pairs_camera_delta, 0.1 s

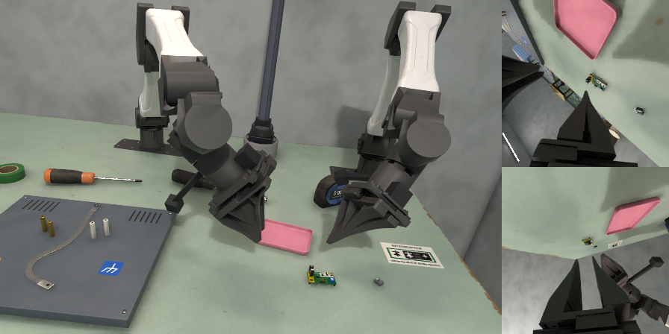R 8 100 551, 70 68 21, 21 -47 85, 24. L 134 117 582, -63 76 -15, 74 65 16, 0. Camera 406, 9 -90 -43

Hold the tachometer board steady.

R: position x=+15 y=+13 z=-2 rotation rx=-1.4 ry=-5.6 rz=-1.1 | L: rotation rx=+0.0 ry=+0.1 rz=-0.1
